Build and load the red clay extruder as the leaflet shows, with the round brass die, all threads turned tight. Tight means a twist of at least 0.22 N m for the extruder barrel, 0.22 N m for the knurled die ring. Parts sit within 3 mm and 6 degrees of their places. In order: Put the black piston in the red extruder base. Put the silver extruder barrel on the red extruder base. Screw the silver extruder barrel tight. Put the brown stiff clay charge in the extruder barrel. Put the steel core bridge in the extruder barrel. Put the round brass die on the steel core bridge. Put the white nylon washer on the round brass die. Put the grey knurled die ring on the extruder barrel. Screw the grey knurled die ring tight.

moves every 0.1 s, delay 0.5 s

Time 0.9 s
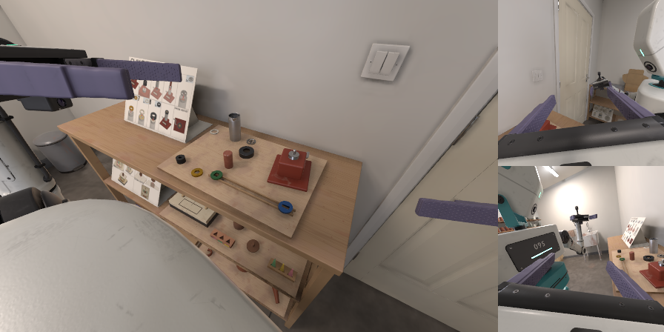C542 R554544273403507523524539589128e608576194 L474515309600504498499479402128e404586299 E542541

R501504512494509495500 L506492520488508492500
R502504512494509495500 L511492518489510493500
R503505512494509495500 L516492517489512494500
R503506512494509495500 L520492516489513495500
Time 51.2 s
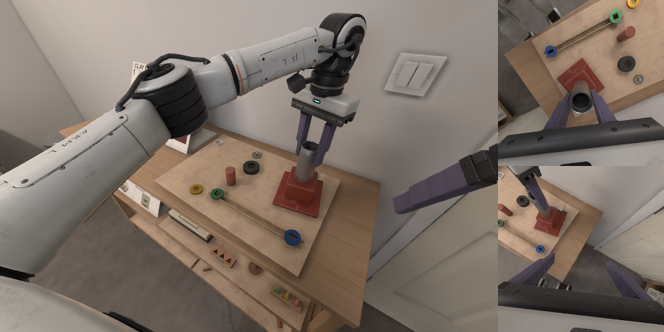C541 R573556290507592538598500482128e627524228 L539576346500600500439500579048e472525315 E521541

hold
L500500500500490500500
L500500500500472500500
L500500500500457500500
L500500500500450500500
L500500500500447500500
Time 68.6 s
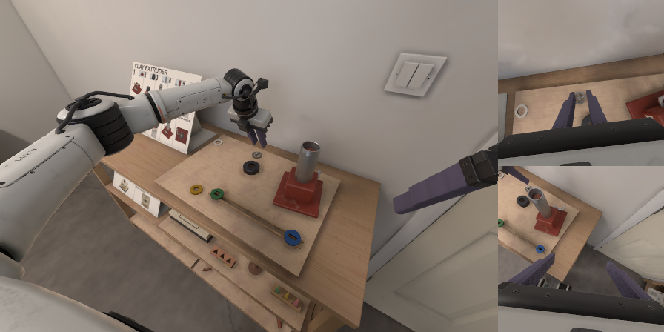C541 R573556290507592538598500482128e627524228 L509597395525589537584500445028e435539322 E521541

L500500500
hold
L500504500
L500508500
L500513500
L500516500
L500515500e501503500
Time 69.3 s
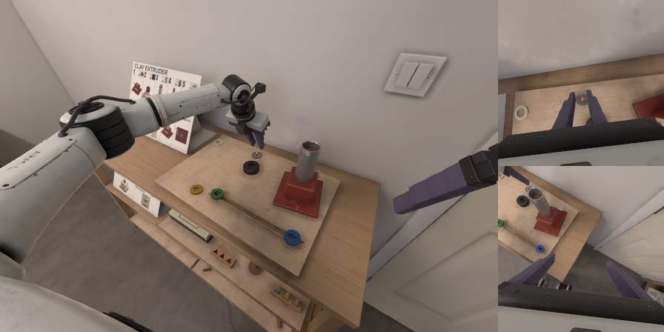C541 R573556290507592538598500482128e627524228 L509600396525589538584500445028e434541322 E521541

L501509500
L501504500
hold
L500500500
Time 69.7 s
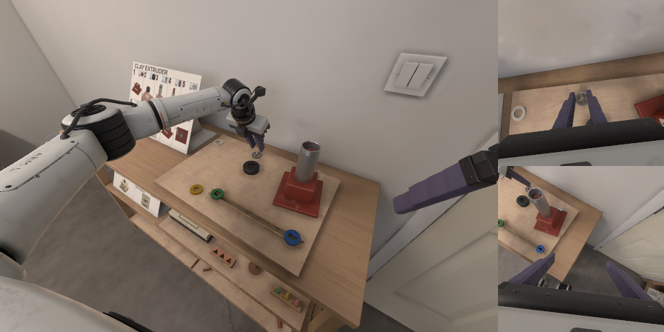C541 R573556290507592538598500482128e627524228 L509603396525589538584500445028e435542322 E521541

hold
L500499500500500500472
hold
hold
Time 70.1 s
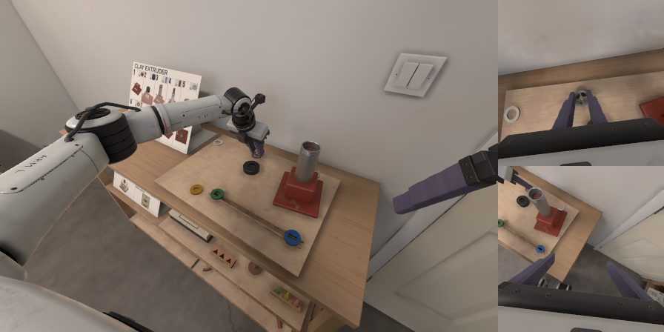C541 R573556290507592538598500482128e627524228 L509607396525589538584500445028e435543322 E521541

L500500500
hold
hold
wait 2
L501494498
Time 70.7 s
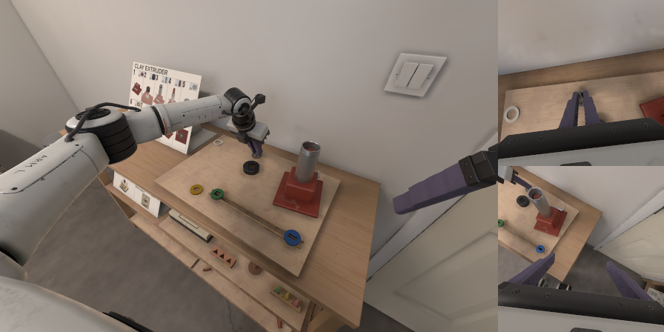C541 R573556290507592538598500482128e627524228 L509607396525589538584500445009e435543322 E521541

L503485496
L505472492
L507463487
L510458484
L512459481
L515461477
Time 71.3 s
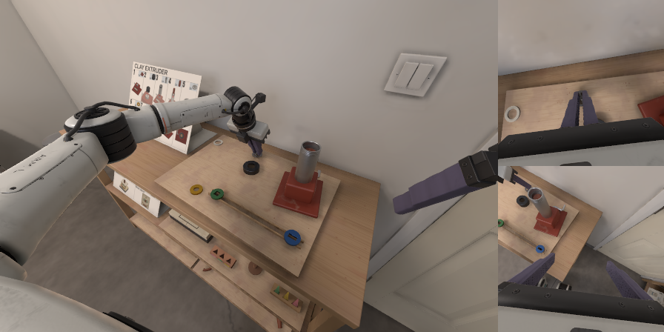C541 R573556290507592538598500482128e627524228 L509606395525589538584500445008e435543322 E521541

L517463474
L519466471
L521468468
L522470466
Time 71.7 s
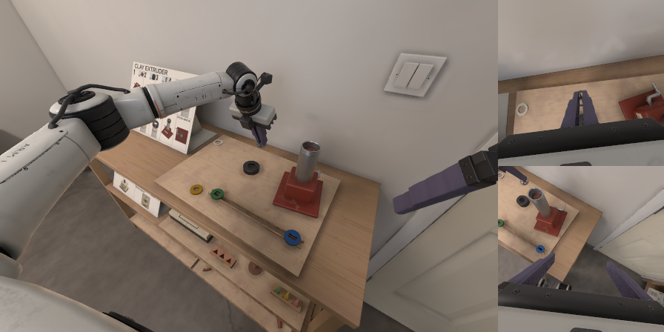C541 R573556290507592538598500482128e627524228 L513589390525589538584500445008e434536322 E521541

L522471465
L522471465
L522473466
L521480468
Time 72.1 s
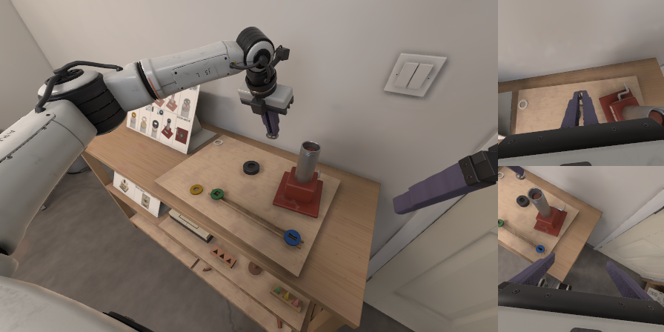C541 R573556290507592538598500482128e627524228 L521573377525589538584500445008e436528322 E521541

L518488472
L515499477
L512507481
L508510488
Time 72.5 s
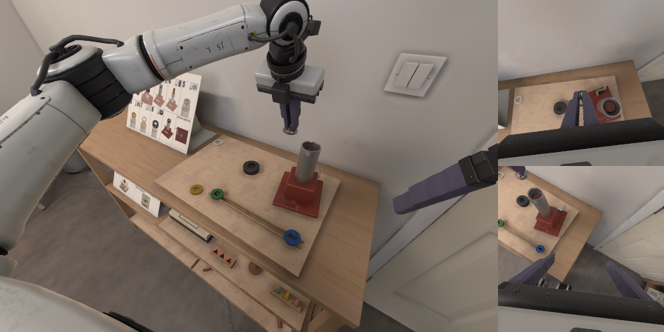C541 R573556290507592538598500482128e627524228 L529561364525589538584500445008e442520321 E521541

L505508494
L502505498
hold
hold
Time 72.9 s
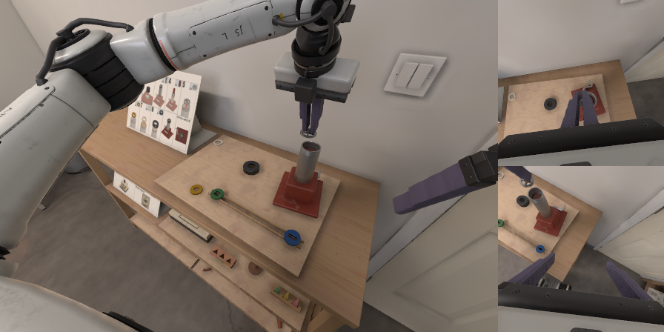C541 R573556290507592538598500482128e627524228 L538556350525589538584500445008e449516319 E521541

hold
L500503500
L500506500
L500508500
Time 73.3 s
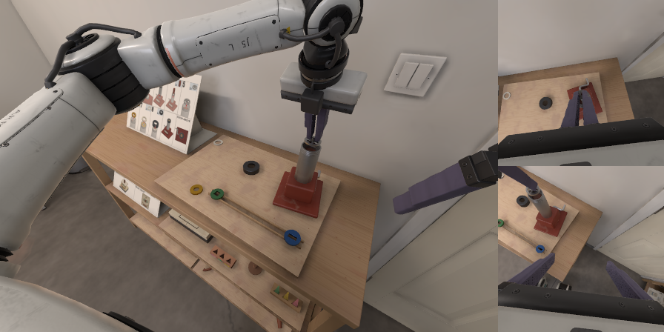C541 R573556290507592538598500482128e627524228 L540559347525589538584500445008e450517319 E521541

L500509500
L500509499
L500509500e498500500
L500507500e498499500
L500503500
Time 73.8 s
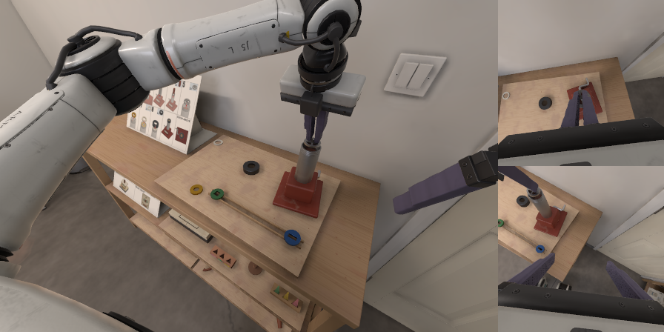C541 R573556290507592538598500482128e627524228 L540561348525589538584500445008e450518320 E521541

L500502500
hold
hold
L500501500500500500510
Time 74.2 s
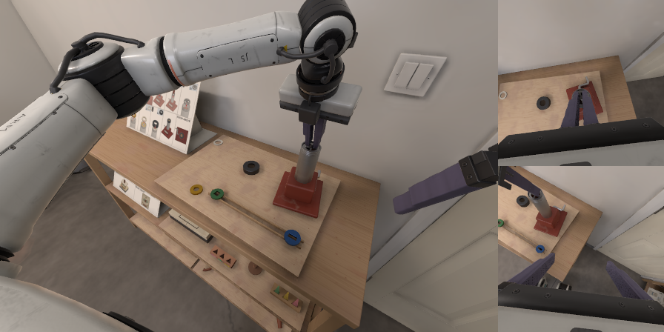C541 R573556290507592538598500482128e627524228 L540564347525589538584500445008e450519320 E521541

L500501500500500500504
hold
L500500500
hold
hold
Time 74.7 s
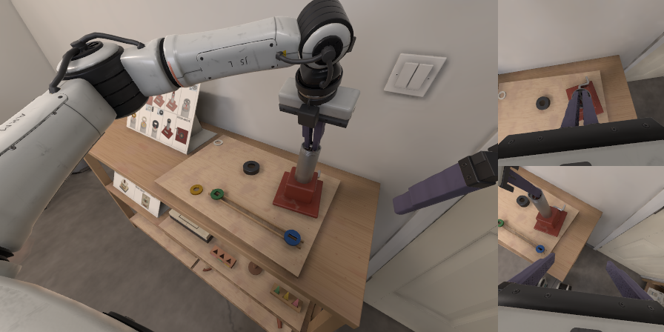C541 R573556290507592538598500482128e627524228 L540566348525589538584500445008e449519320 E521541

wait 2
L500492500
L499483500
L496473500500499500500
L491468500500499500507
L482475501499498500500
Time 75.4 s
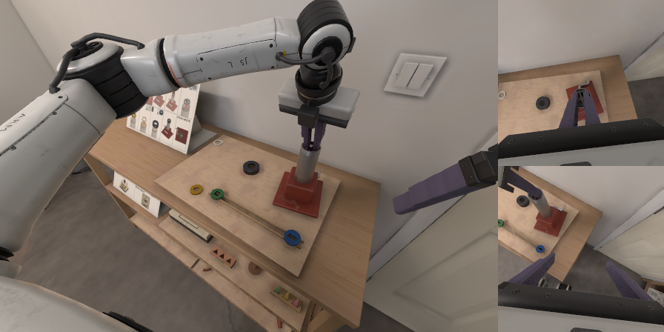C541 R573556290507592538598500482128e627524228 L540566347525589538584500445012e449519320 E521541

L472486502499496500516
L461500502499495501500
L454510503499495501519
L450517503499494500500
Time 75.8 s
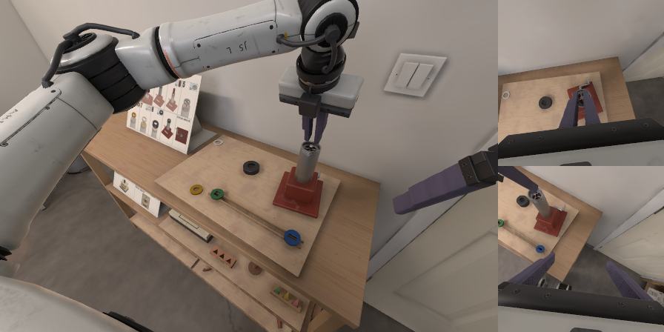C541 R573556290507592538598500482128e627524228 L539561347525589538584500445012e449516319 E521541

L449519503499494500509
L448520502498494501500
L449520502498494501507
L452522502499494501500
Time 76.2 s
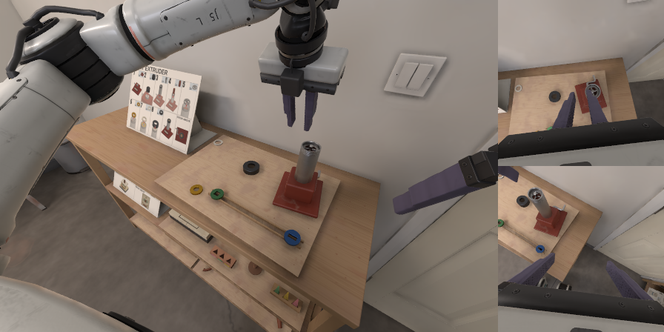C541 R573556290507592538598500482128e627524228 L527552348522589539587500450028e440514319 E521541

L454523502499494501503
L458526502499494501500
L463529502499494501500
L467532502499495501500
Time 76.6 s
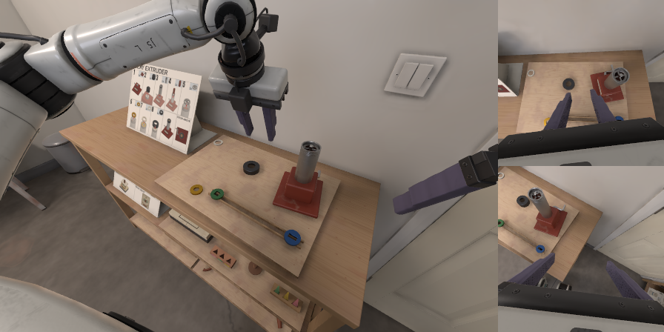C541 R573556290507592538598500482128e627524228 L504560349519590539591499458047e419520317 E521541

L469534502499495501500e476510483
L472535502499495501500
L473534502500495501500
L474534501500495500500
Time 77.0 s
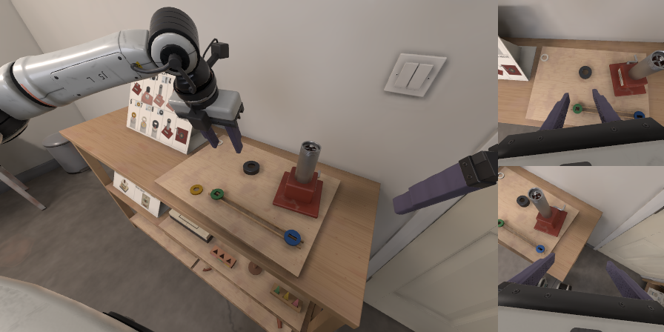C541 R573556290507592538598500482128e627524228 L484570350515590540594499466057e402527310 E521541

L476532501500495500500
L482524500
L489514500500498500500
L495506501
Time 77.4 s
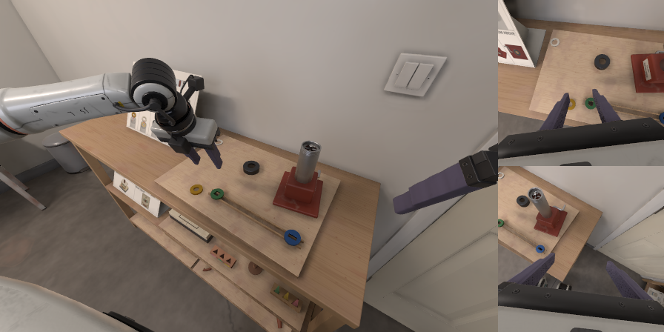C541 R573556290507592538598500482128e627524228 L470585351511591540597500474057e391532303 E521541

hold
hold
hold
L500503500
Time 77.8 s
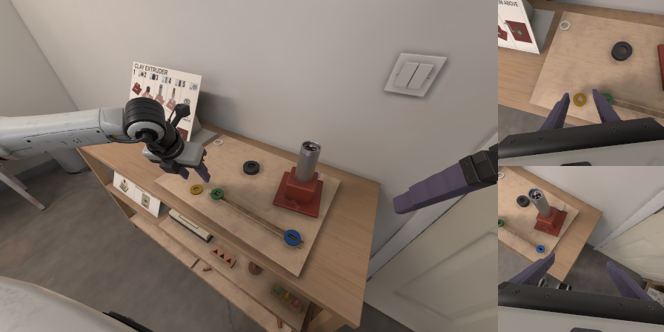C541 R573556290507592538598500482128e627524228 L460599351508591541598500480057e384537297 E521541

L500508500
L500514500
L500517500
L500514499
L500509500
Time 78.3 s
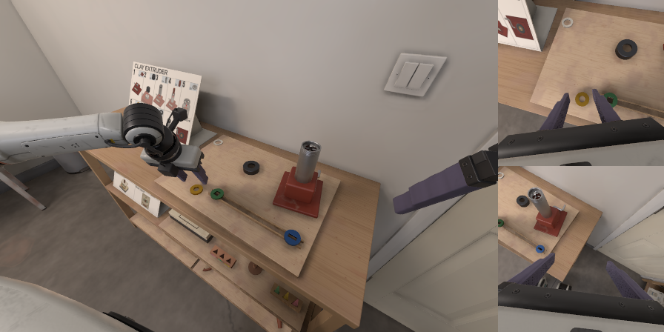C541 R573556290507592538598500482128e627524228 L459600352508591541598500481057e384537296 E521541

L500505500
hold
hold
hold
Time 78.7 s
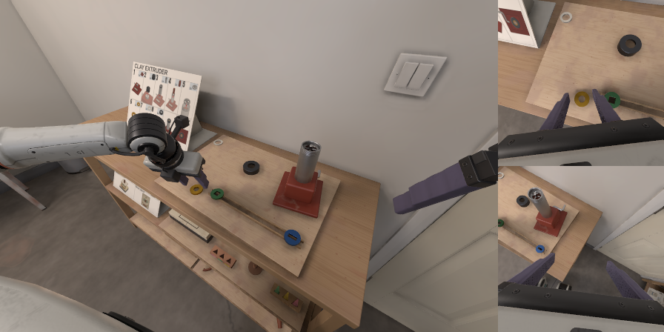C541 R573556290507592538598500482128e627524228 L458606351508591541598500481057e384539296 E521541

L500500500500500500460
L500500500500500500460
L500500500500500500460
hold
L500500500500500500460
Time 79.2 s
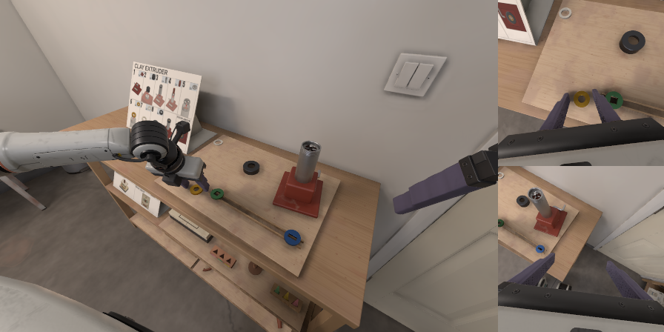C541 R573556290507592538598500482128e627524228 L458609351508591541598500481057e384540296 E521541

L500500500500500500490
L500499500500500500490
L500499500500500500490
hold
L500500500
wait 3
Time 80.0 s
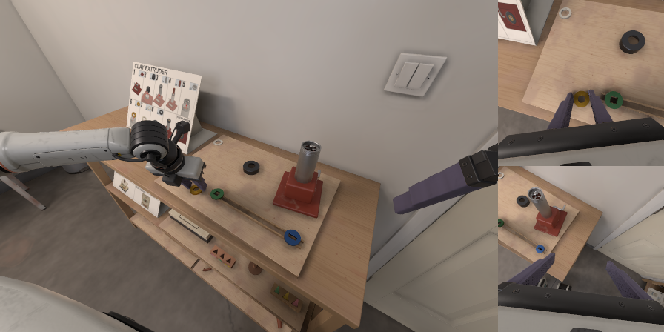C541 R573556290507592538598500482128e627524228 L459608351508591541598500481039e384540296 E521541

L501490500
L504479500
L516471499500502500500
Re500500500 L530468499499503501500e520489520
L539468499499504501500e529487527
L543470498500505500500e532488526
L543470498500505499500e532488523
L543470498500505500500e535487522
